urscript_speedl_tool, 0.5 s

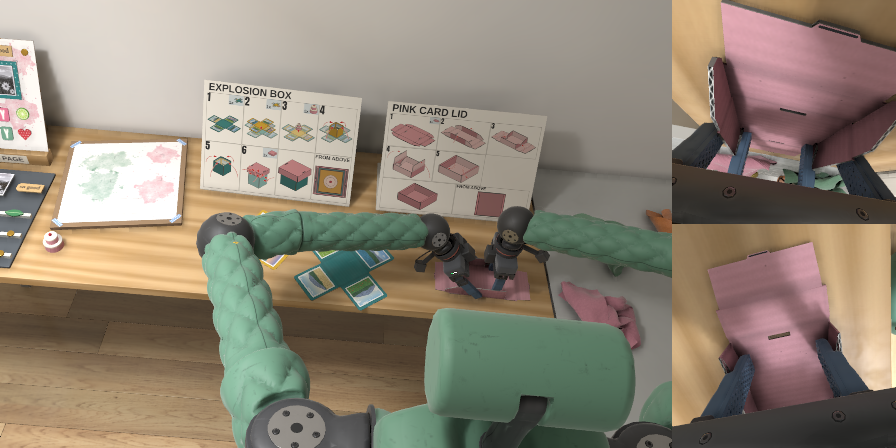R 486 1297 969, 0 100 0, -9 0 -100, 65. L 437 1298 974, 67 74 -6, 8 0 100, 100. Base. Camera 1314, 5 75 66, 100 -6 0

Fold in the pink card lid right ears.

speedl(in_tool([0.093, 0.000, -0.002, 0.00, 0.00, 0.00]), a=5) # right
rq_move(128) # right
speedl(in_tool([-0.001, 0.000, 0.000, 0.00, 0.00, 0.00]), a=5) # left
rq_move(33) # left
set_base([0.000, 0.000, 0.000])
